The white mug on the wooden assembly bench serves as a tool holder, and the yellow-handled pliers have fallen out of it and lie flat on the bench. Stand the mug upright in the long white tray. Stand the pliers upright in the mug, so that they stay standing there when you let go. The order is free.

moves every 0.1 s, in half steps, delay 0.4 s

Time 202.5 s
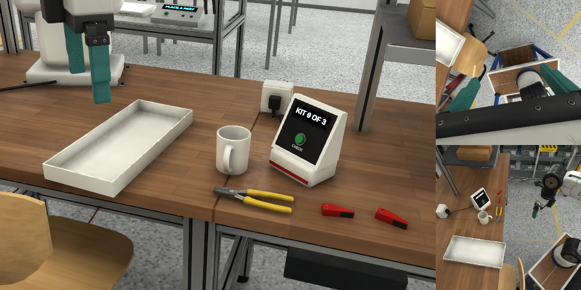C528 R460554389500600500550500413110

hold
R511504516
R526510544500498500500
R543518567500494500500
R551522580500492500500
R555526590500492500500
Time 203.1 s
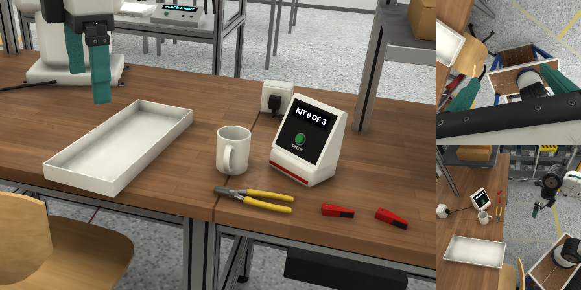C528 R460554390500600500549500413110

R555530590500492500500
R556532587502490500500
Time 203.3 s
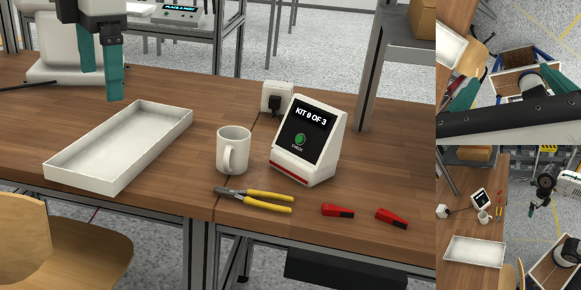C528 R464555396500600500551500414110

R556534587502490500500
R555538588502490500500
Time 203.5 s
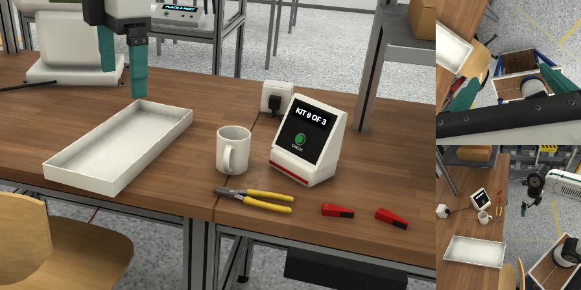C528 R470558405500600500553500415110

R555542588502490500500
R554542584500492500500
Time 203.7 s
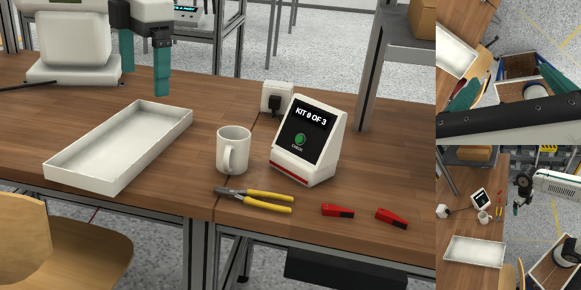C528 R474560413500600499555499417110

R554544584500492498500
R552548584502490498500
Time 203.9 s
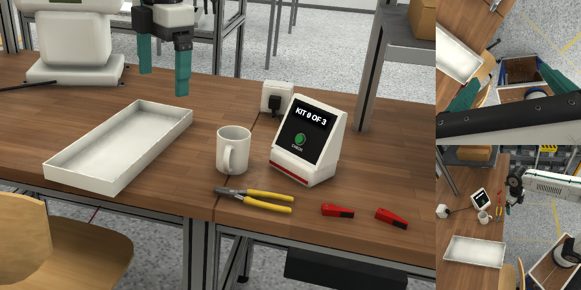C528 R480564422500600500558500419110

R551552582502490500500
R551556578502490500500
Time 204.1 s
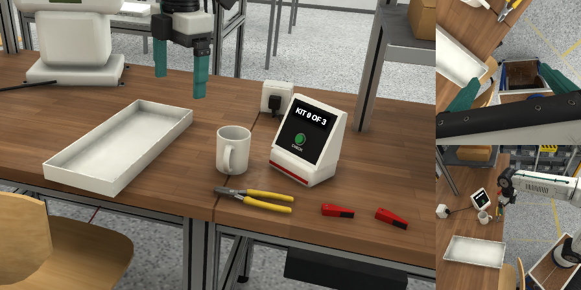C528 R488570435499600500562500422110

R548558577502490500500
R548562575502492500500
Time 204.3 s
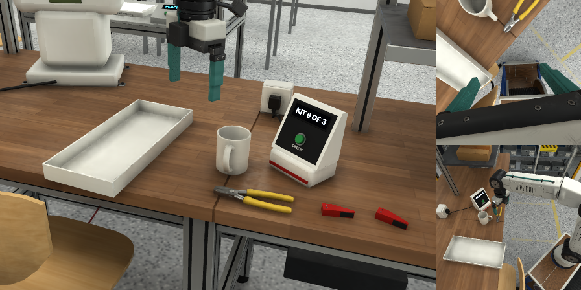C528 R494575444500600499565499424110

R546566573500492500500
R540568564500492498500
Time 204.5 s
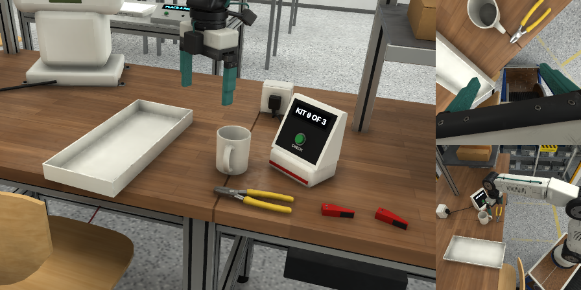C528 R500581453500600499568500426110

R534566555502494498500
R526560542502496500500
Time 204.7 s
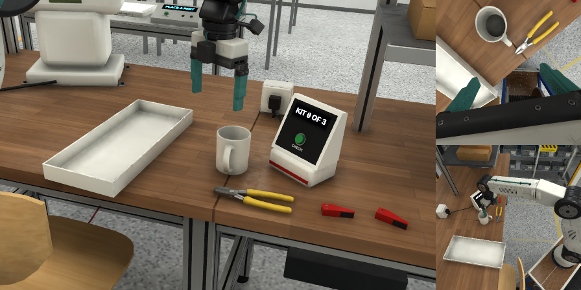C528 R505587462499600500570500429110

R520554531
R512536520
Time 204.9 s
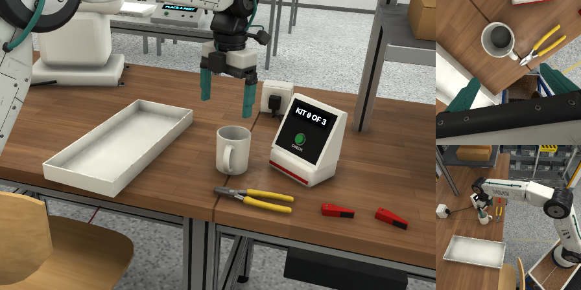C528 R510595470499600499573500431110

R505514507
R500502500
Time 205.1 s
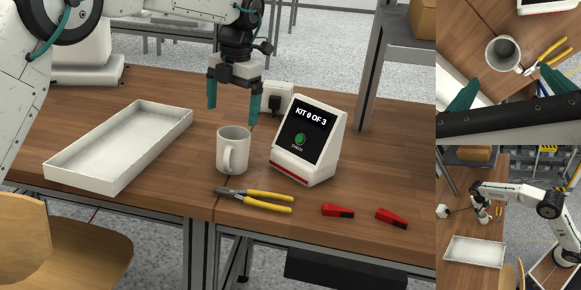C528 R513602475500600500574500433110

hold
hold
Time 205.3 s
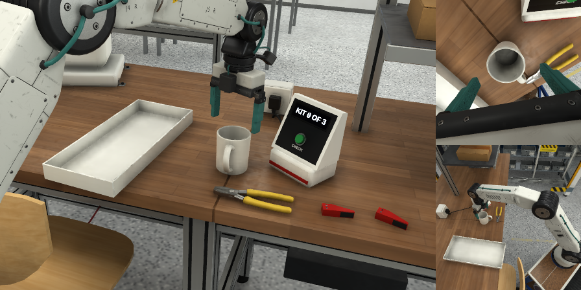C528 R515608478499600499574500433110

R498514500
R496538503
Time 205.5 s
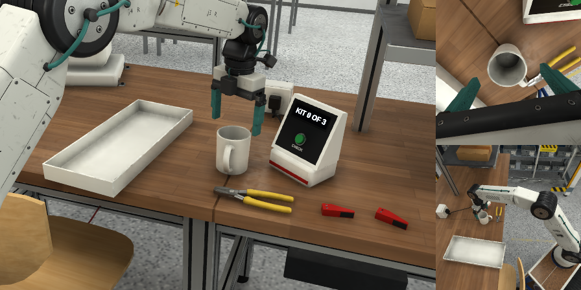C528 R515609479500600500574500433110

R497554505
R496558503
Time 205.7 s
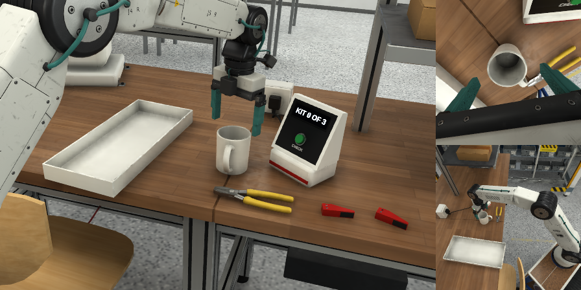C528 R515609479500600500574500433110

R498552500
R500536500502500500460
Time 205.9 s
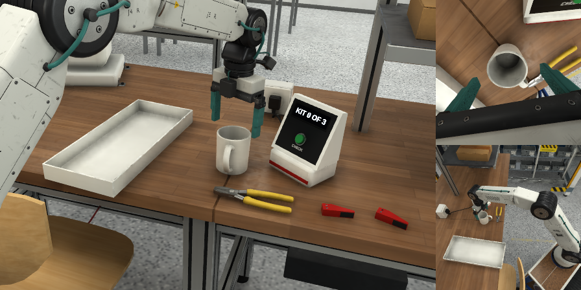C528 R515611479500600500574500433110

R500524500500500500460
R500514500500500500460
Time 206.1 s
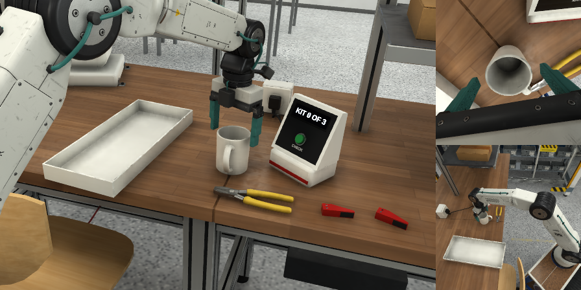C528 R515618479500600500574500433110

R500506500500500500460
R500502498500500500460
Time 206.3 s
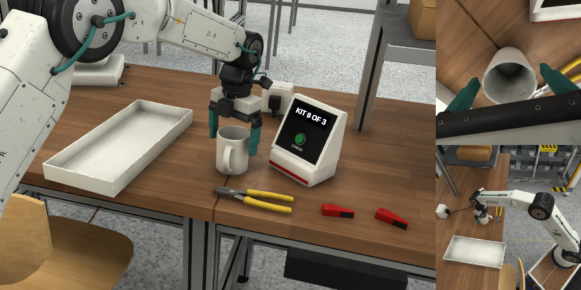C528 R515622479500600500574500433110

R500502500500500500490
R500502500500500500490
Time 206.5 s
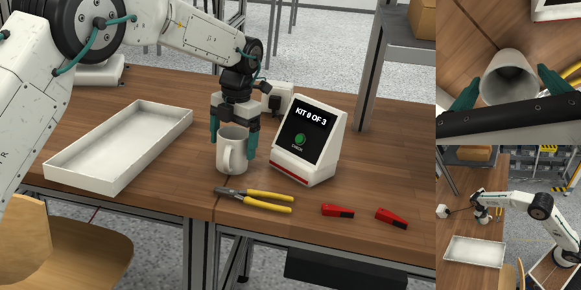C528 R515625479500600500574500433086

R500502500500500500490
hold
hold
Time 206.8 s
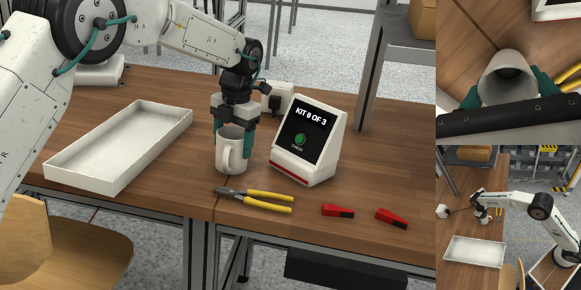C528 R515626479500600500574500433078

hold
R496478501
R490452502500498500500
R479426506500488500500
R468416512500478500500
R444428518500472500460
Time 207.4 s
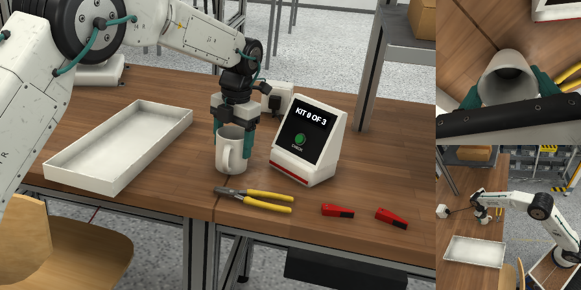C528 R515626479500600500574500433078

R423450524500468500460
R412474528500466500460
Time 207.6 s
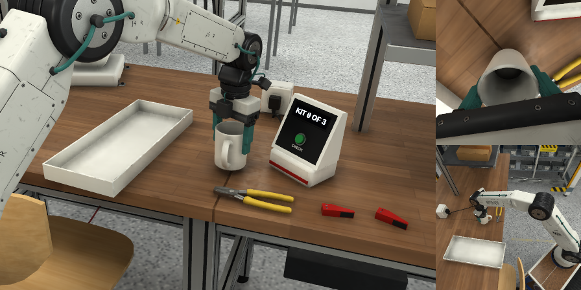C528 R513621480500600500575500433079

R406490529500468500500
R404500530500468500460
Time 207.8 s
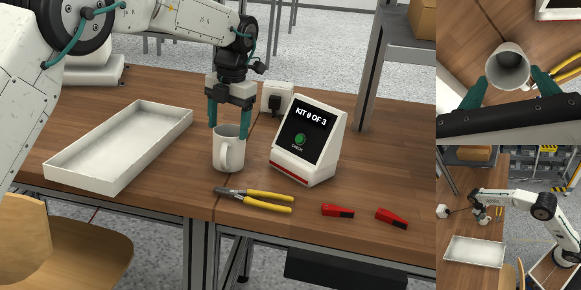C528 R511614480500600500578500438080

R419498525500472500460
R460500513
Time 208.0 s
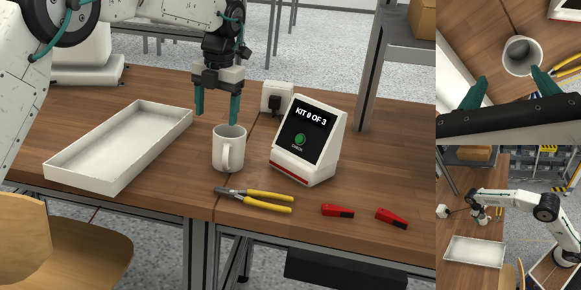C528 R504607483500600500585500447080

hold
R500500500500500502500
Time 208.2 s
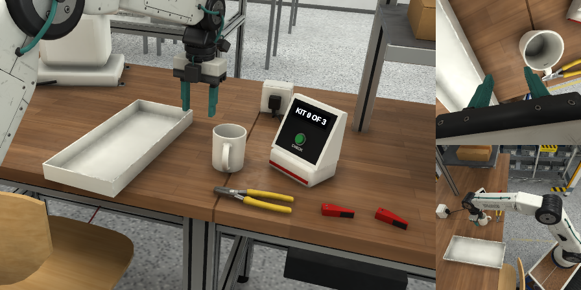C528 R491605487500600500592500461041

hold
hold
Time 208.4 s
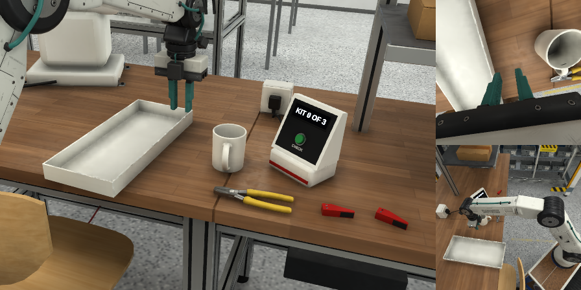C528 R482605490501600500596499472010

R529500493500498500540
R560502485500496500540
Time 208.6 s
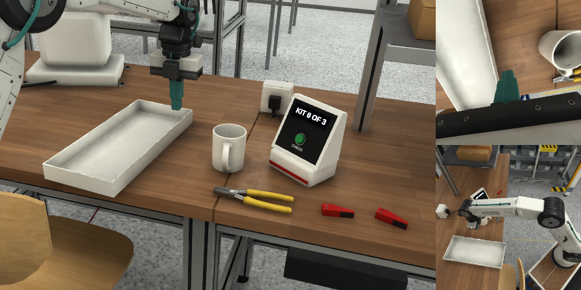C528 R481605490500600500596500473000

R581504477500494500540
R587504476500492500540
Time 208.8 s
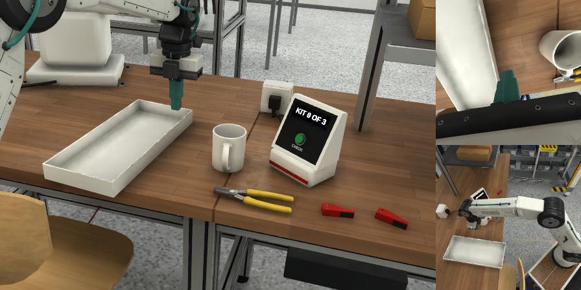C528 R480604490500600500596500473000

R586506478500492500540
R576508480500494500540
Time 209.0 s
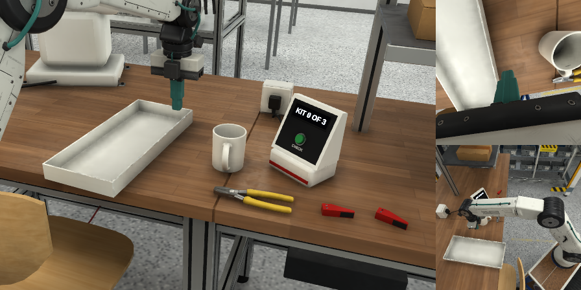C528 R483604490500600500597500474000

R564512482500496498540
R550514487500496498540
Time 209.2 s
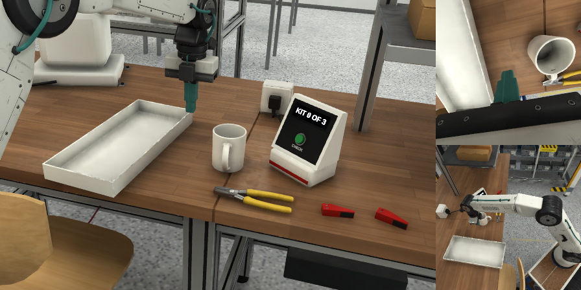C528 R492605487500600500597500476000

R527510493500498500530
hold
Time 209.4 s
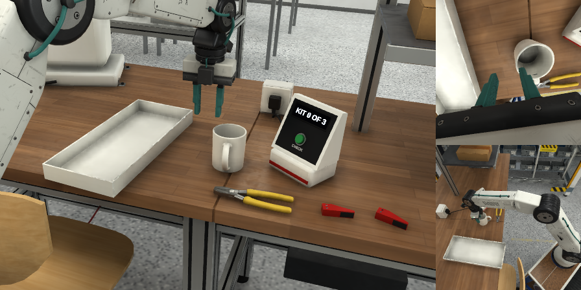C528 R501605485499600500598501479040

hold
hold
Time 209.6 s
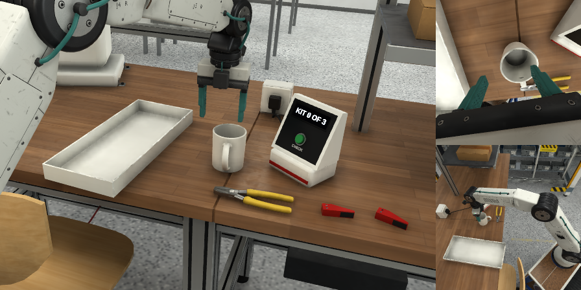C528 R509607483500600500598500481080

R500526500500498500500
R498552498500494500500
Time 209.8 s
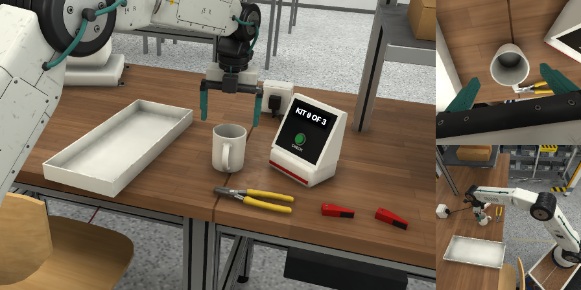C528 R512608482500600500598500482110

R498562498
R500556500500496500500
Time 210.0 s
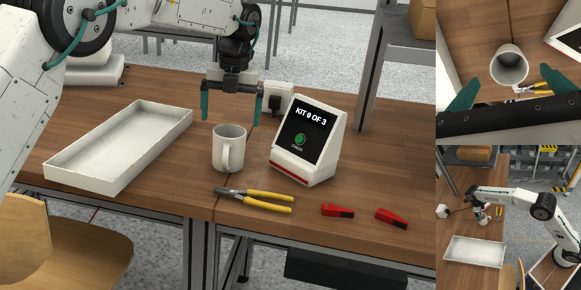C528 R512608482500600500598500482110

R500548500
R500534500500500500460
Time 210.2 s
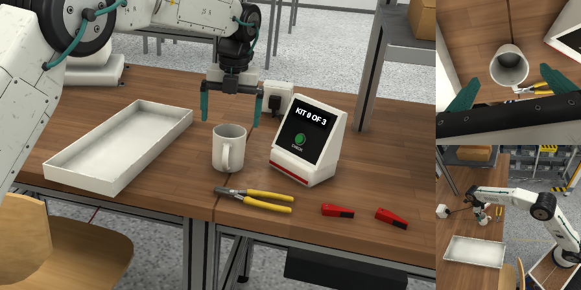C528 R512610482500600500598500482110

R500520500500500500460
R500510500500500500460
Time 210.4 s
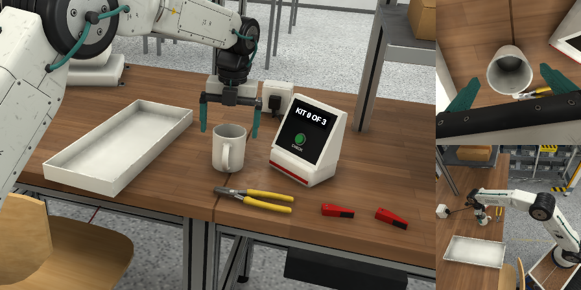C528 R512617482500600500599500484110

R500502498502500498460
R498502500500500500460
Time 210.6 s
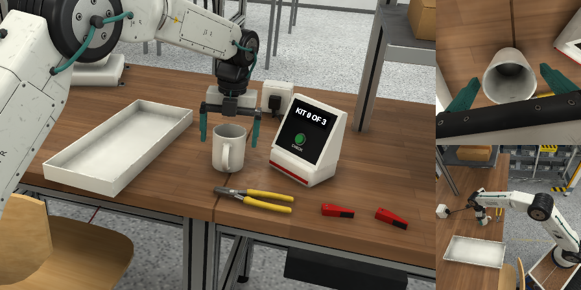C528 R512623482500600500599500486110

R500502500500500500490
R500502500500500500490
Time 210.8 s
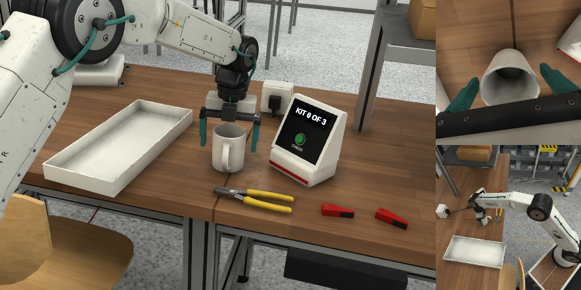C528 R512625482499600500599501486108

R500502500500500500490
hold
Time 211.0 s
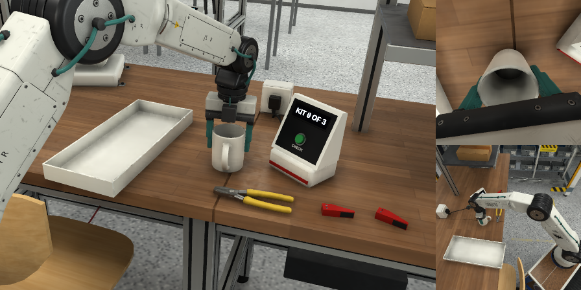C528 R512625482500600500599500486078

hold
hold
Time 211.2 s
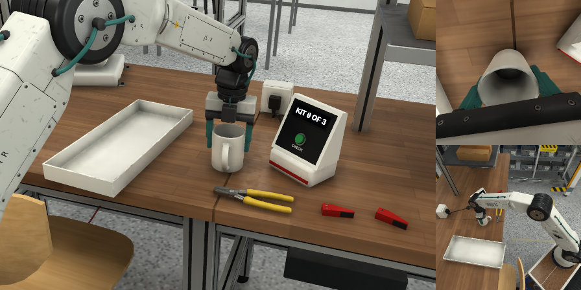C528 R512625482500600500599500486078

hold
R496480501
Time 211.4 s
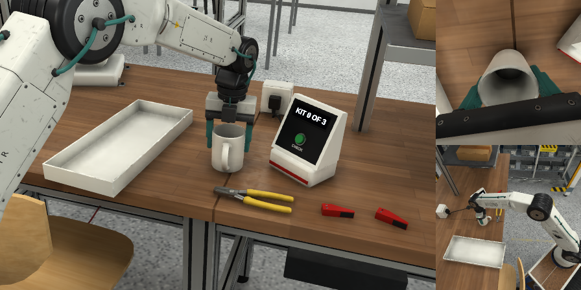C528 R512625482499600500599501486078

R490454502
R479426506500490498500
R467418510500480500500
R448424516500474500500
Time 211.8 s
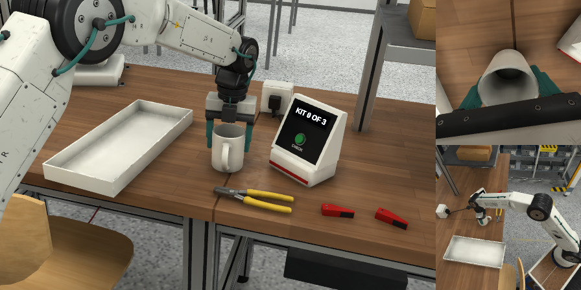C528 R512625482499600500599501486078

R431444521500470500500
R413470526500470500500
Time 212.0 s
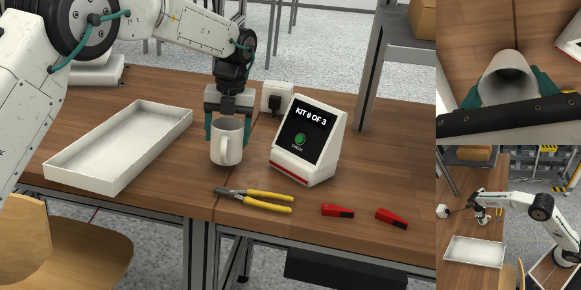C528 R511619482500600500599500487078

R409488527500470500500
R407496527500470500500
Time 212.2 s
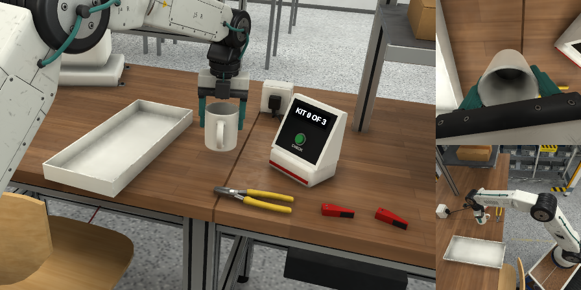C528 R506610483500600500600500496078

R405496527500470500500
R405496527500470502500
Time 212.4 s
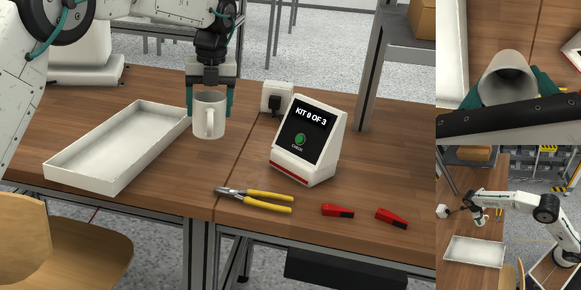C528 R500606485500600500600500505078

R407498527500470502500
R407500527500470500500
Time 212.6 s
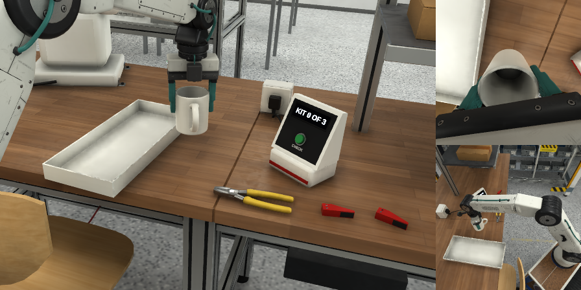C528 R490605488500600500599500516078

R409506527500470500500
R421512522500474500500
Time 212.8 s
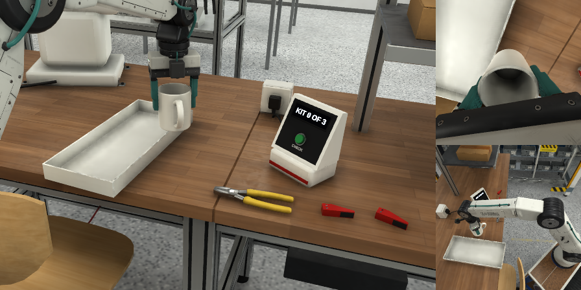C528 R477604492500600500595500530078

R432516518500480500500
R444522516500488500500
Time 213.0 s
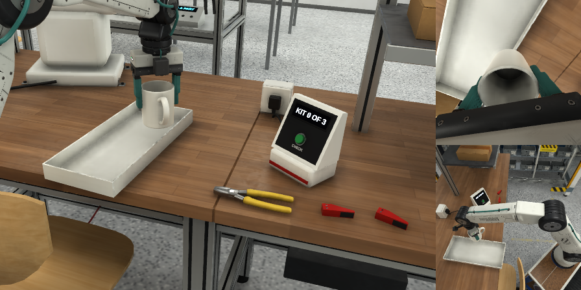C528 R469604494500600500592500539078

R457522512500494502500
R477514506
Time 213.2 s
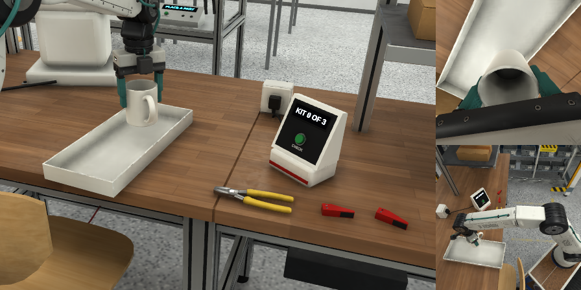C528 R456606498500600500586500552078

R492502501500500500500
hold
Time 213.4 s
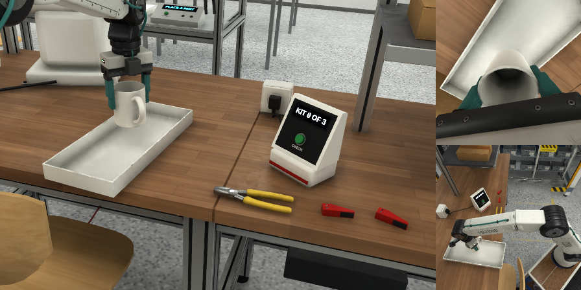C528 R449608500500600500582500557078

hold
R502520500
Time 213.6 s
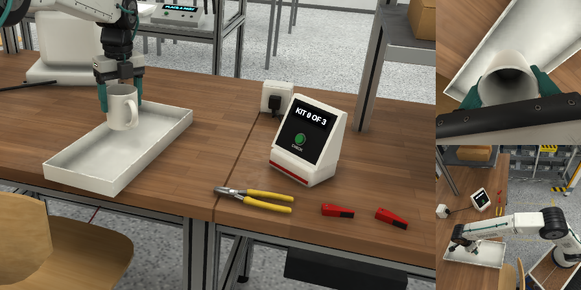C528 R446610501500600500581500558078

R502542500
R500550500
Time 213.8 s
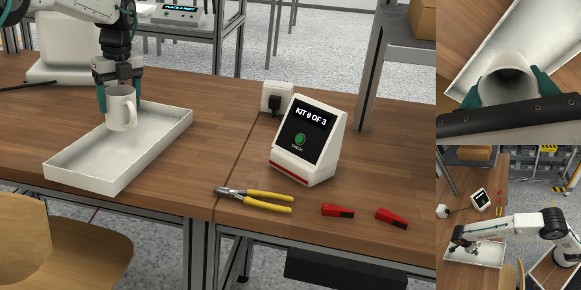C528 R445611501500600500581500558078

R500546498
R500536500
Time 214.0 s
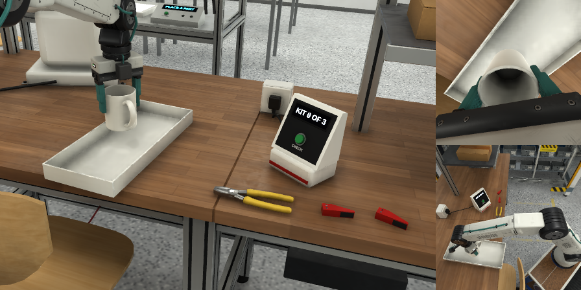C528 R445611501500600500581500558078

R500524500500500500532
R500512500
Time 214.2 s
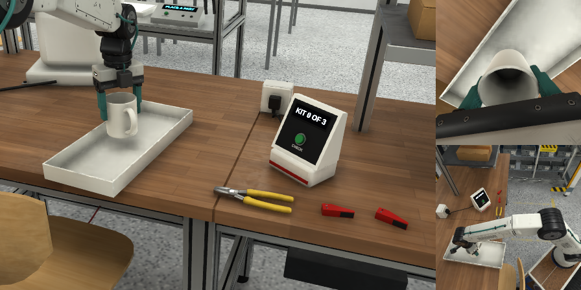C528 R445617501500600500581500558078

hold
R500502498
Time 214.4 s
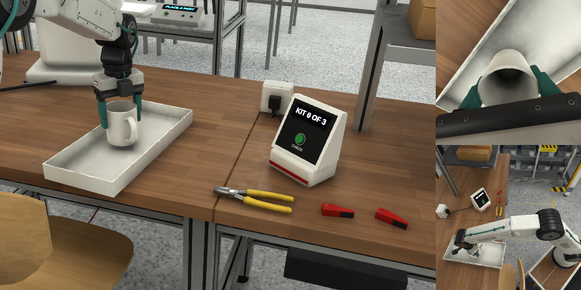C528 R445621501500600500581500558078

hold
hold
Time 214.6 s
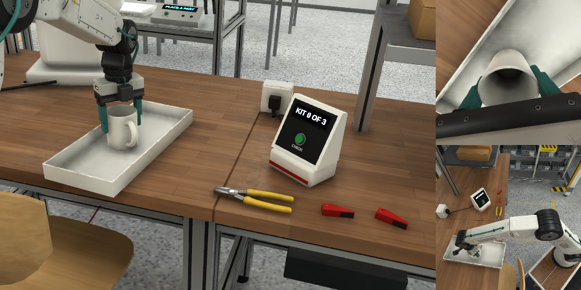C528 R445624501500600500581500558078

hold
hold
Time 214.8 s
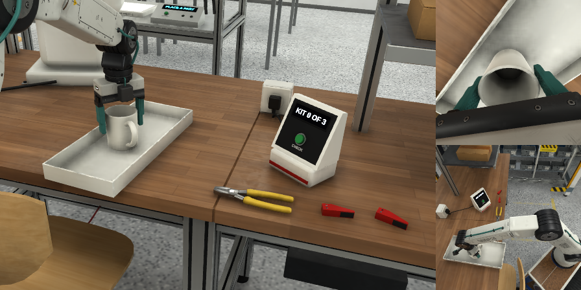C528 R445624501500600500581500558089

R500468500
R502434500
R509412494
R522412486500496500500
